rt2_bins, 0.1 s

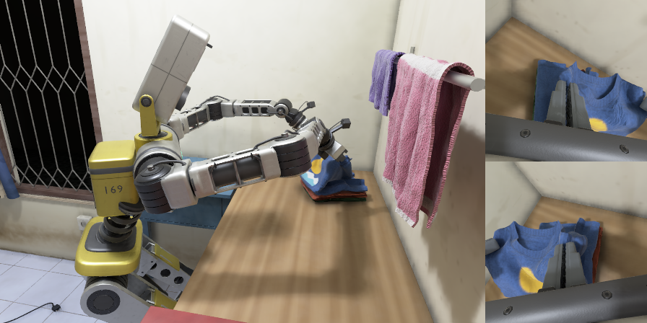R 650 38 177, 71 36 -60, 26 -93 -25, 3. L 668 198 177, 71 -35 -61, -25 -94 25, 4. Base. Camera 69 -918 563, 22 91 -36, 97 -24 1

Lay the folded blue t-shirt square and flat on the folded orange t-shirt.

0 121 128 132 128 128 129 250 121 128 131 128 128 126 249 128 128 128
